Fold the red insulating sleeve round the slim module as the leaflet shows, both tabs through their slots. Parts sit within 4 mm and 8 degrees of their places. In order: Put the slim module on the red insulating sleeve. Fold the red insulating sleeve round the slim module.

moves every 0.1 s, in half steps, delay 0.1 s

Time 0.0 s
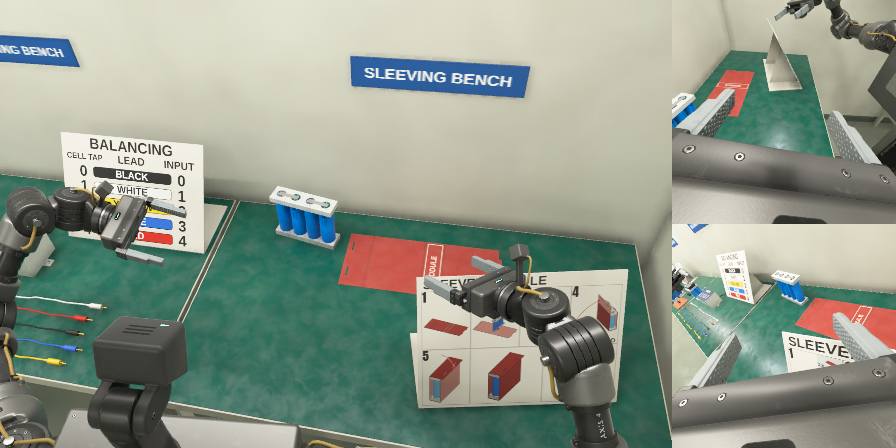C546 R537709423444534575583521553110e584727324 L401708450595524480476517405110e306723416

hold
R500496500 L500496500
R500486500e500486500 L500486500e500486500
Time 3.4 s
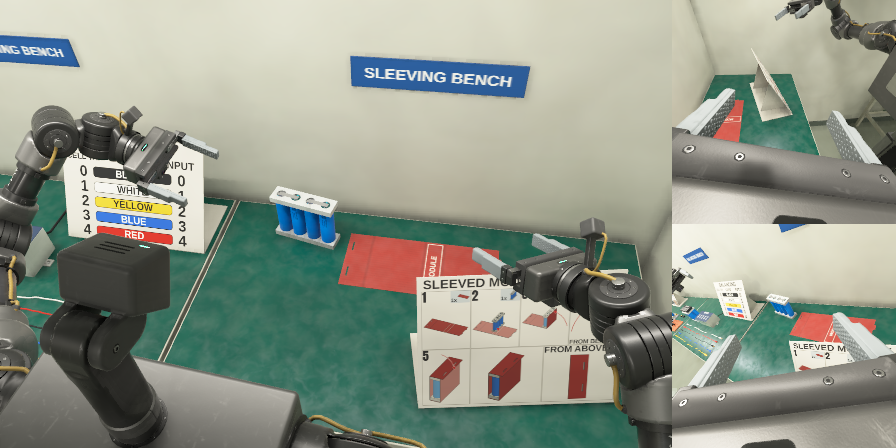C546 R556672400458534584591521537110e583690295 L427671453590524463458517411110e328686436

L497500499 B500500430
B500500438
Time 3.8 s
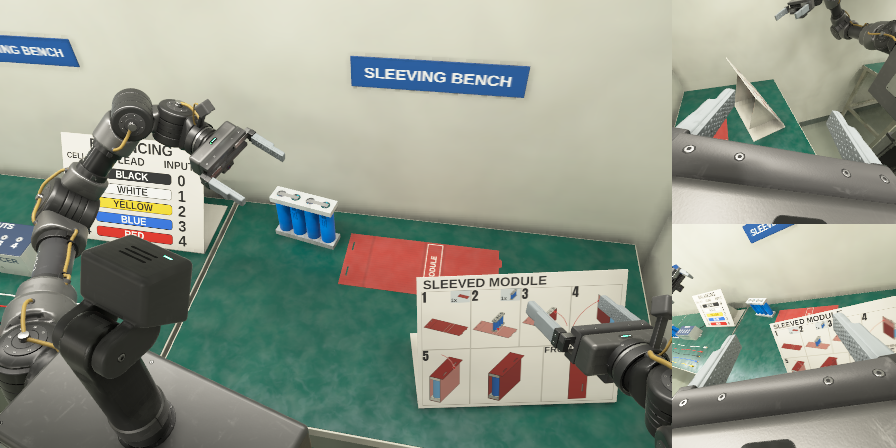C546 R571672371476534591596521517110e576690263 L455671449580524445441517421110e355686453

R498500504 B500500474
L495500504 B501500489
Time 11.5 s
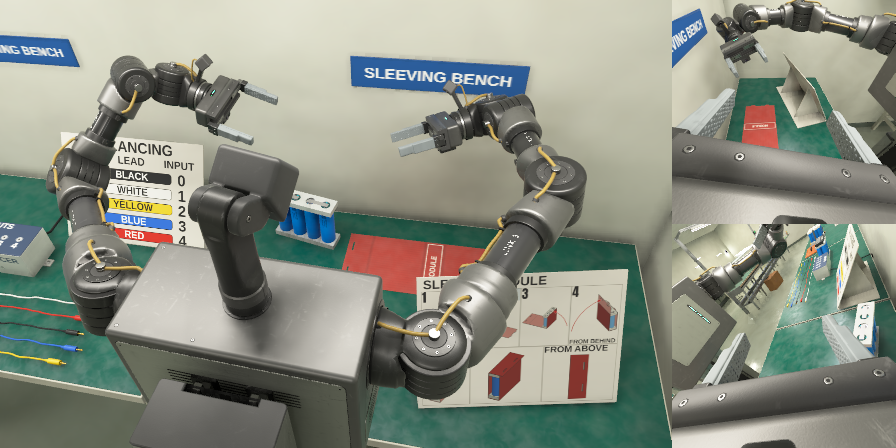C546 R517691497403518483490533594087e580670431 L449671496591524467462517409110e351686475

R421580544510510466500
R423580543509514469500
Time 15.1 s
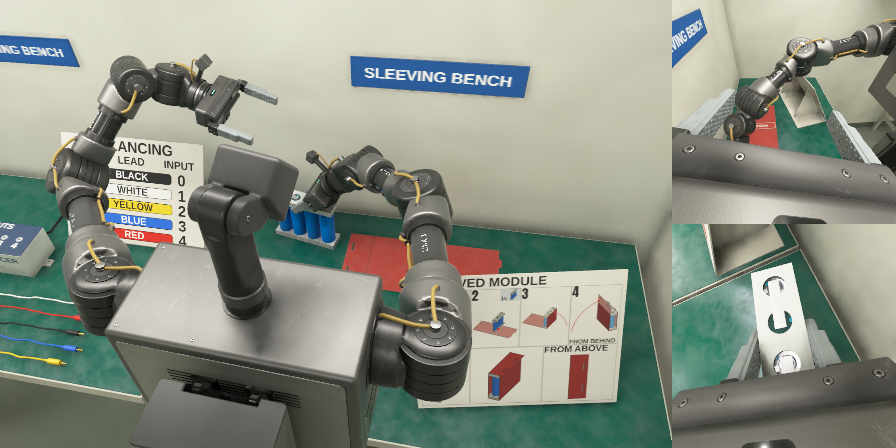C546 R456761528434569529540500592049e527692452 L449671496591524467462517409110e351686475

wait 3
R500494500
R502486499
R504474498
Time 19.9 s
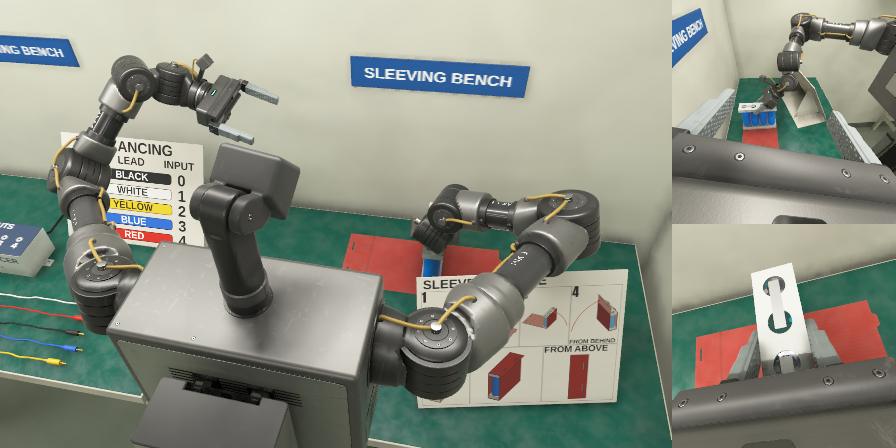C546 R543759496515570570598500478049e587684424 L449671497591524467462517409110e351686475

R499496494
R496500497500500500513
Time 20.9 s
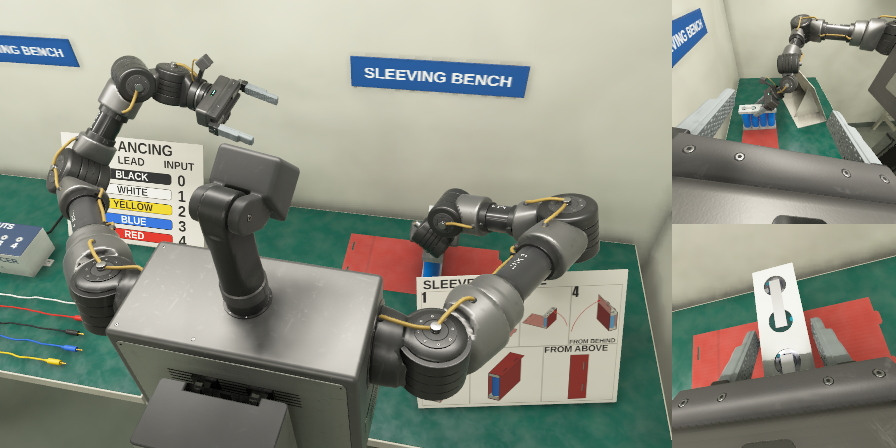C546 R543761496515570570598500478062e587685424 L449671496591524467462517409110e351686475

hold
hold
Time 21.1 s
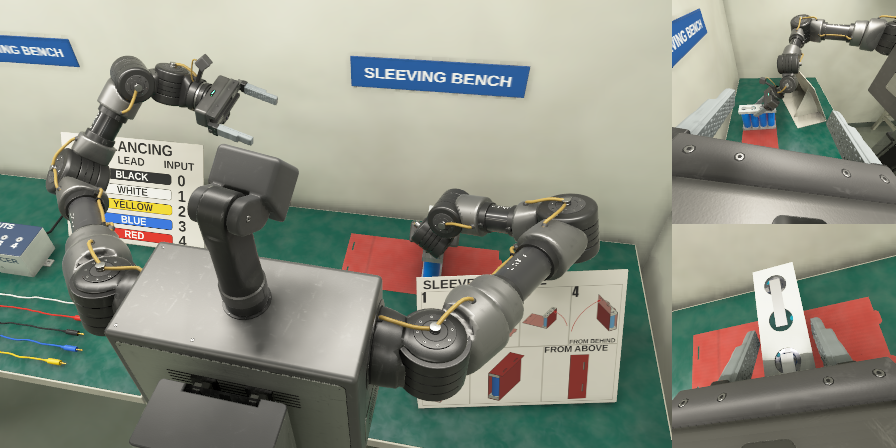C546 R543761496515570570598500478062e587685424 L449671496591524467462517409110e351686475

hold
R503502501
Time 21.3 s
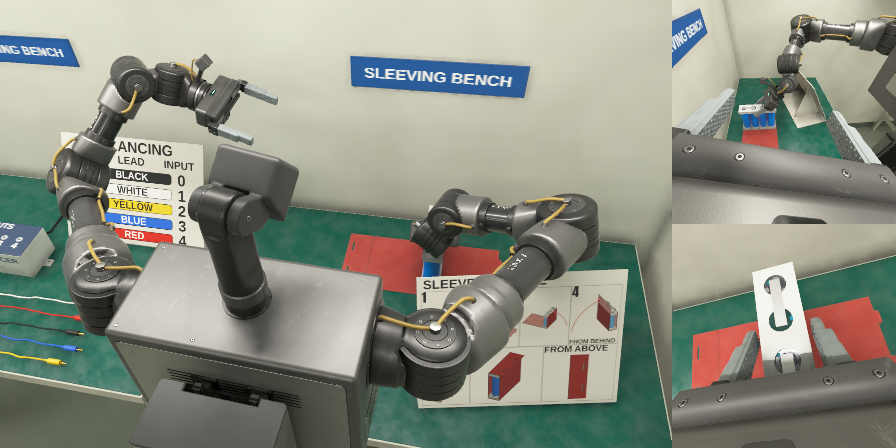C546 R543761496515570570598500478062e587685424 L449671496591524467462517409110e351686475

R504502503
hold
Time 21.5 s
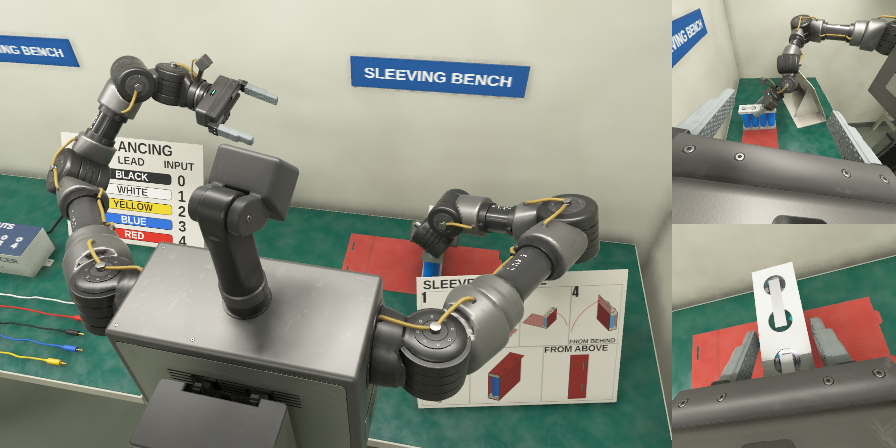C546 R543761496515570570598500478062e587685424 L449671496591524467462517409110e351686475

R500500500
hold
hold
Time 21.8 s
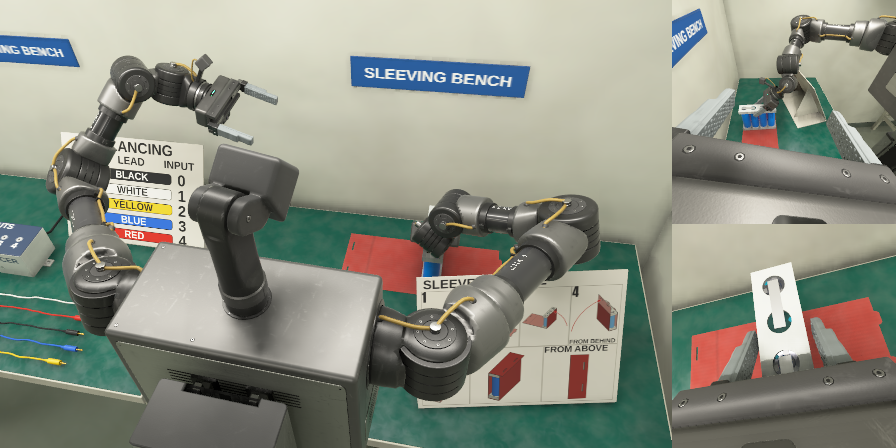C546 R543761496515570570598500478062e588685424 L449671496591524467462517409110e351686475

R498480496500500500509 L513510500499500503500
R499460494500500500525 L530524503496500506500
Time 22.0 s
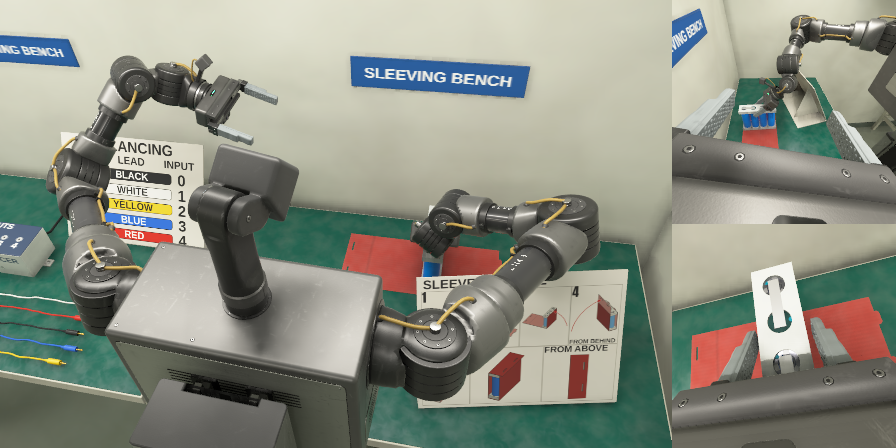C546 R543761496515570570598500478062e588685424 L449671496591524467462517409110e351686475

R505440493 L549538505492502511500
R516434492499498498500 L565550505489502514496
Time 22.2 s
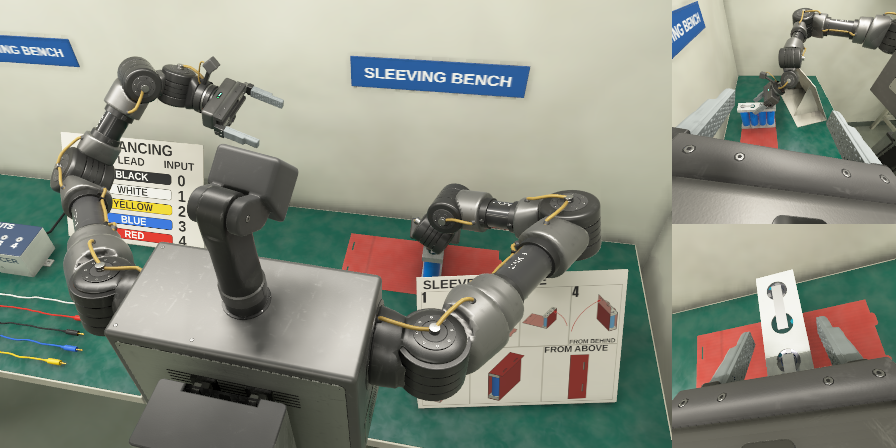C546 R543756495515570570598500479082e588683424 L453674497590526466462514409110e353686476

R542452495491492491500 L575560507489502514500
R569478499480486483500 L579564505490500516494
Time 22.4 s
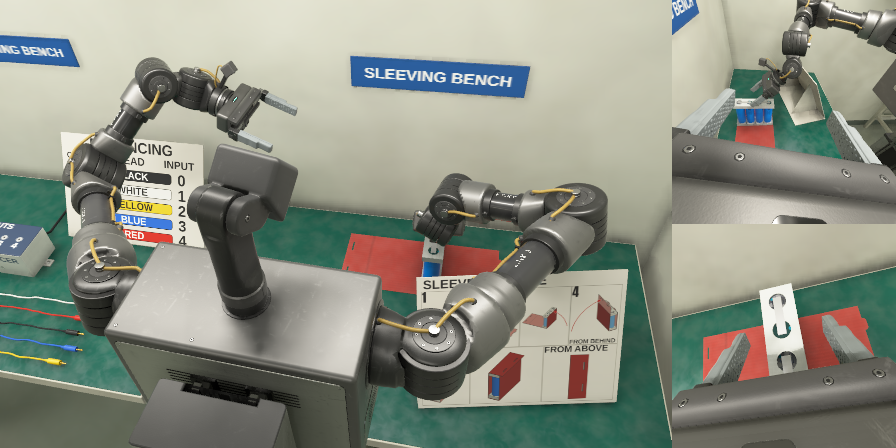C546 R545749494515570570598499480087e589678423 L460679497589529464460508409107e358686479

R589496503474484479500e524472468 L578568504489500519500
R594502505474482479500e522476469 L575572503490500521500
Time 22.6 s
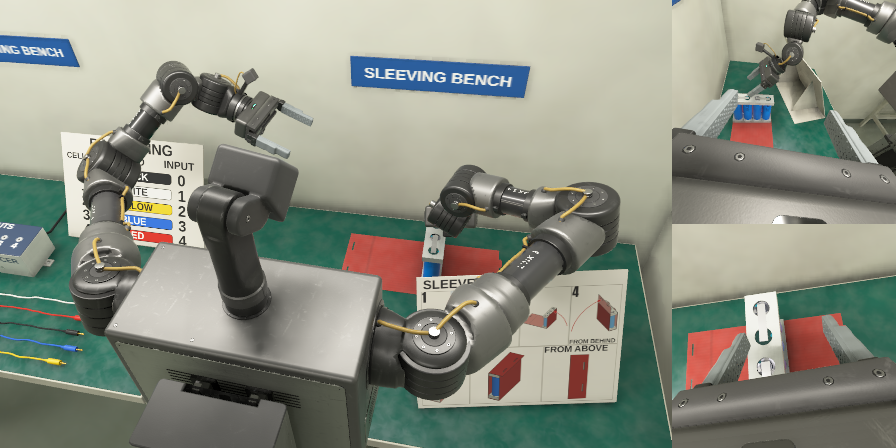C546 R553748495516574565599490486087e592675420 L468686498587533462459502409104e365687481

R590506502475480481500e520482472 L570574501493500521500
R587508499475478481500 L568574497493502521496e566488507
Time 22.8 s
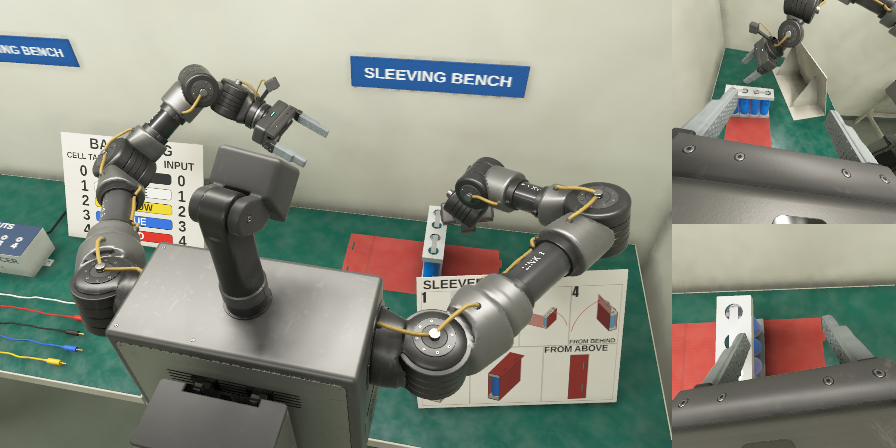C546 R563748495518579559598482494087e594673417 L476694499584537461459496409104e373687483

R582510499476478483500 L563578496494500523500e564488508
R581512497474478484500 L560582495496500524497
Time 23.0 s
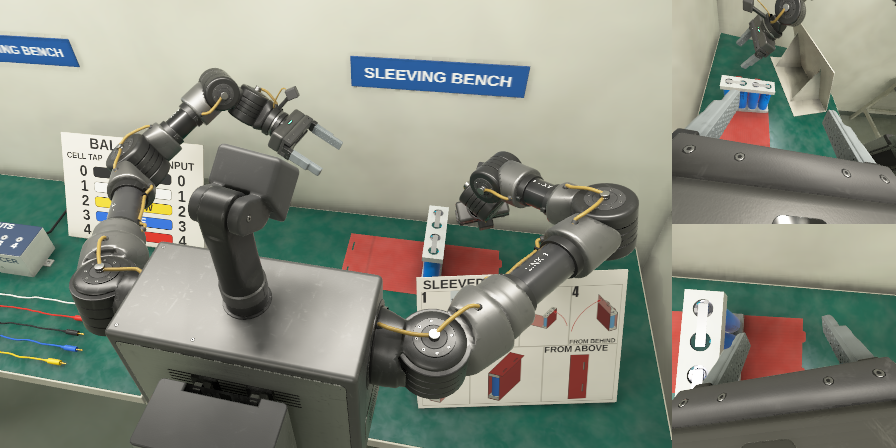C546 R572749495519582553597475504087e596671414 L483702498580543459459490409100e380686484

R575512498475478486500 L555586493497500526500
R568512497475476486500 L549590491497500526500
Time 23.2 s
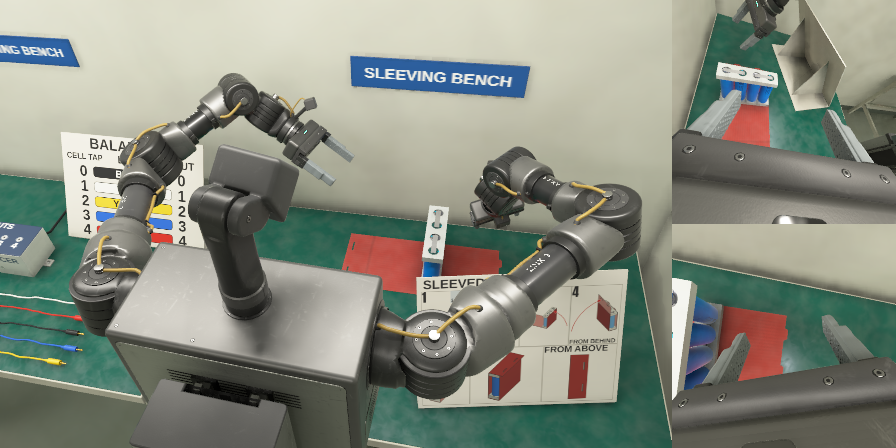C546 R581751495520586547595471514087e597670413 L489711498576549458460485410097e387685485

R560514495476476487500 L544592489500500527500
R556516492476474487500 L539594489503500528495
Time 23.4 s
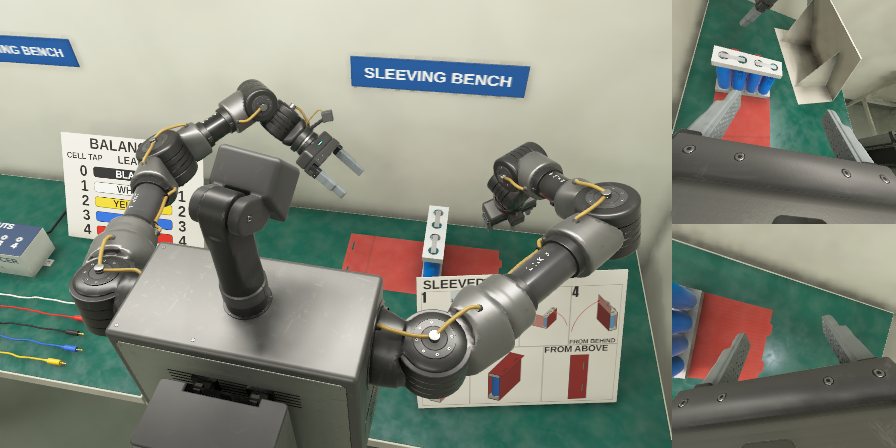C546 R586752495520588543592469522087e596670413 L493718497572554457461481410097e395685485

R552518492477474489500 L530596489504500531500
R547520492476474492500 L522598491507500532500
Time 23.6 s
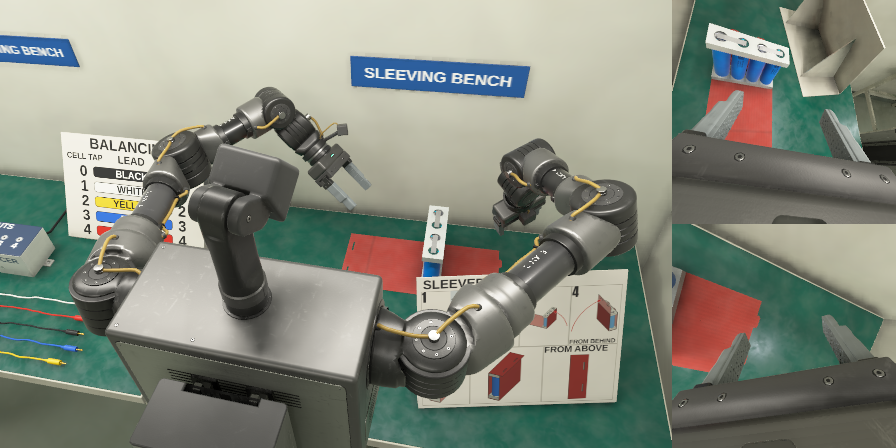C546 R592753495520591537588467534087e595669414 L498728496567561457463477410092e404686485

R540520491477472494500 L513596491510500533500
R532522488477470494500 L504594494512500532496
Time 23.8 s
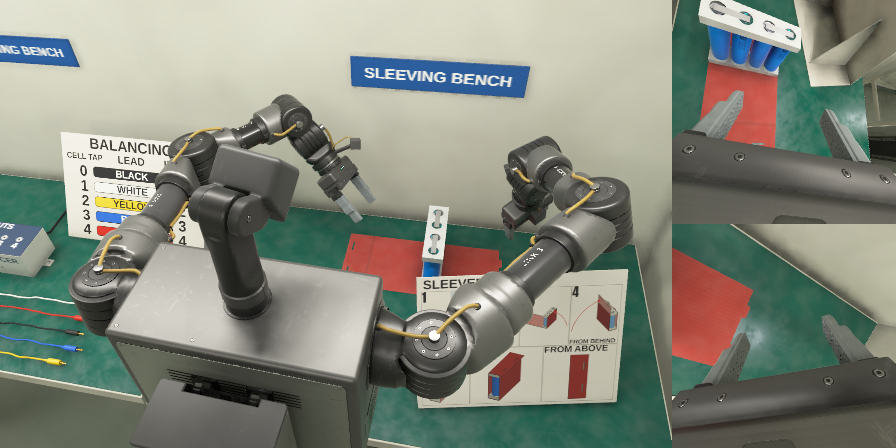C546 R598756494519594529582468548087e594669417 L501741495557571458466474410092e412685484

R525522488478470495500 L493588499513500531500e556500483
R521524488479470497500 L484584504514502533500e557496480
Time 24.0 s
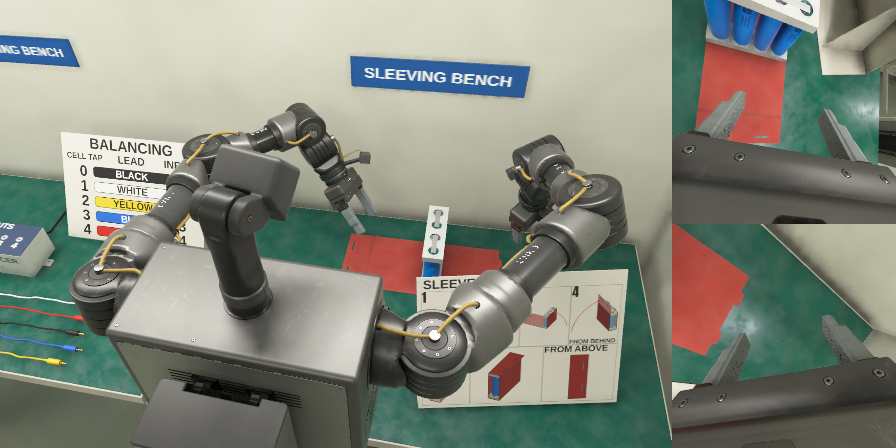C546 R602759493518595523575471559087e592670419 L501751494548579461469474409088e419686482

R513528487479470499500 L477574507518502531500e547502483
R507532483480468501500 L473570509519502529500e537512484
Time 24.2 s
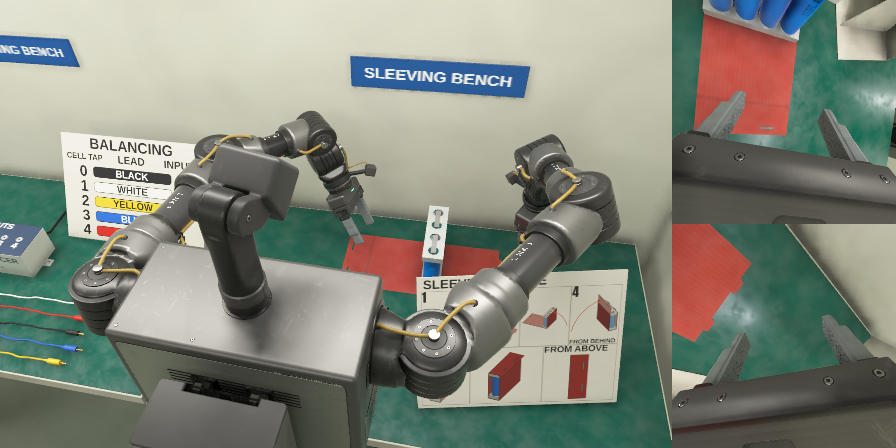C546 R604761491517597518568475569087e590670421 L499760495538586465471475408088e425686480

R499530485483468502500 L470560515521502528500
R491534482483468502500 L462558519521502528500
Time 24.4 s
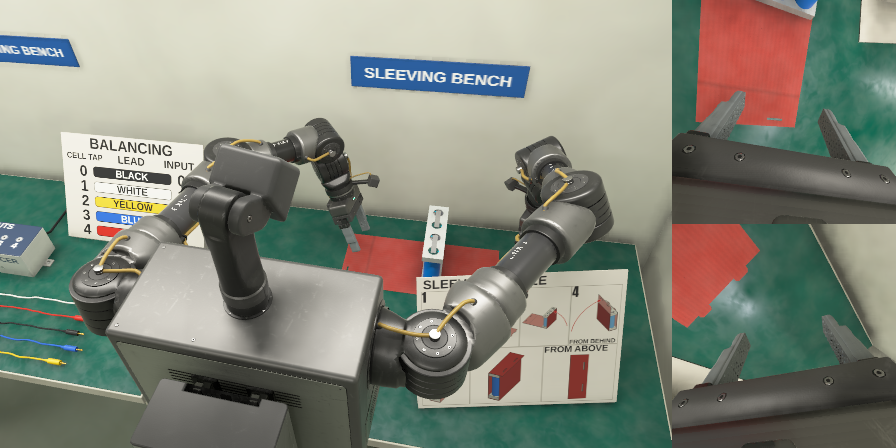C546 R604765490515598513560481578087e588672424 L496767496529591471473478406088e429687478

R485534483484468504500 L460548522522502527500
R479534481485466505500 L456542524524502526500
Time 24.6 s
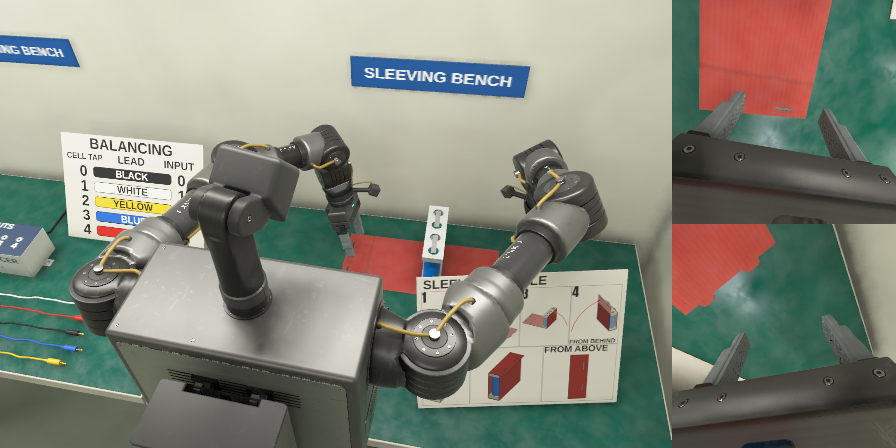C546 R603768488513599509550486586087e586674426 L492772498519595477474483405088e432688477

R468540480487466506500e495526507 L455536527525502523500
R458544478490466507500e499524503 L456534529527504522500
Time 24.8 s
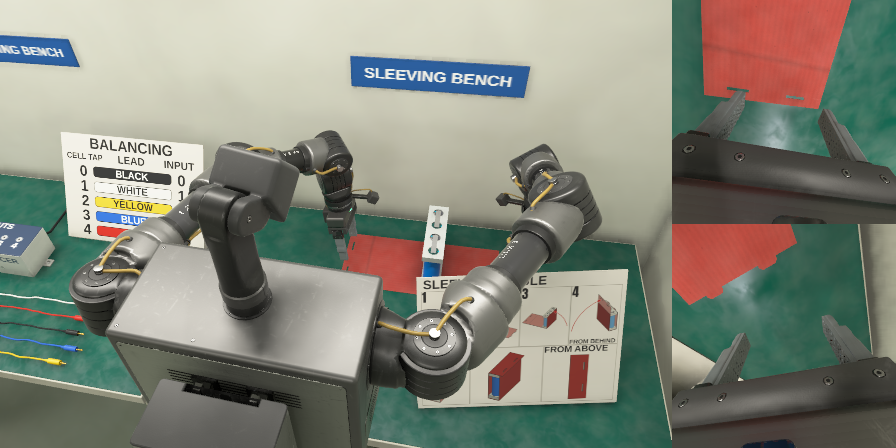C546 R601772486510599505539492592087e584675427 L487776501510598485475488404088e433688476

R454550478491468509500 L461536526523504520500
R457552481491470509500 L470536521519502515500
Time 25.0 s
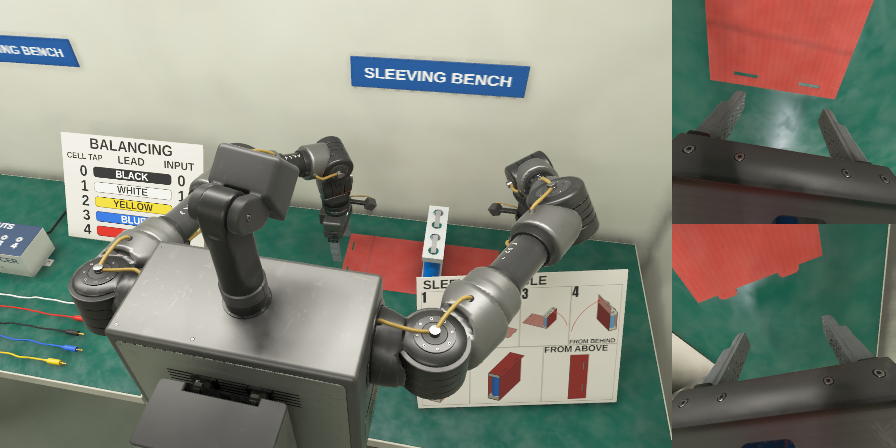C546 R596777484507600502528496596087e584678428 L483780504502600494474495404088e433689476

R470552488494480505500 L482536513511502508500
R483544497 L493534508
